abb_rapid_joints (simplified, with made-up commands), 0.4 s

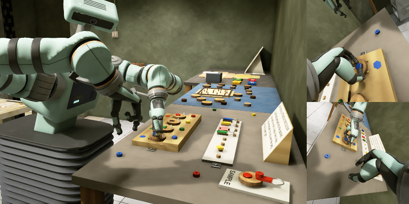R joints 92 107 -64 111 149 -71 -18, 503 -318 914, 0 0 -100, 50 87 0, 18, tips 13 18 105, 13 61 106, 5 36 63. L joints 95 27 -57 101 87 -88 57, 502 -122 826, 0 0 -100, -51 86 0, 8, tips 14 -25 90, 15 -53 92, 5 -37 59. Torso joints 91. Base. Camera 776 -846 1118, -35 91 -23, 93 37 1
T_ROB_R: MoveAbsJ [92.4,107.5,-63.5,111.2,148.7,-70.6,-18.0], v10, fine, tool0;
T_ROB_R: g_MoveTo 17.6;
T_ROB_R: Set_thumb [12.9,18.2,104.7];
T_ROB_R: Set_index [12.7,60.7,105.8];
T_ROB_R: Set_middle [5.4,36.2,62.6];
T_ROB_L: MoveAbsJ [94.9,26.6,-56.9,101.4,86.7,-88.2,56.9], v10, fine, tool0;
T_ROB_L: g_MoveTo 7.5;
T_ROB_L: Set_thumb [14.5,-24.7,90.1];
T_ROB_L: Set_index [14.7,-52.7,91.6];
T_ROB_L: Set_middle [5.4,-36.9,58.9];
Set_torso [90.9];
Set_base [0.0,0.0,0.0];

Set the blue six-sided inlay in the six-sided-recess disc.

T_ROB_R: Set_thumb [12.7,18.2,104.6];
T_ROB_R: Set_index [12.7,60.6,105.8];
T_ROB_R: Set_middle [5.4,36.3,61.9];
T_ROB_L: MoveAbsJ [94.6,26.5,-57.0,101.4,86.4,-88.0,56.7], v10, fine, tool0;
T_ROB_L: g_MoveTo 6.7;
T_ROB_L: Set_thumb [13.5,-24.7,90.1];
T_ROB_L: Set_index [14.7,-51.8,91.6];
T_ROB_L: Set_middle [5.3,-36.9,58.8];
Set_base [-0.1,0.2,0.0];
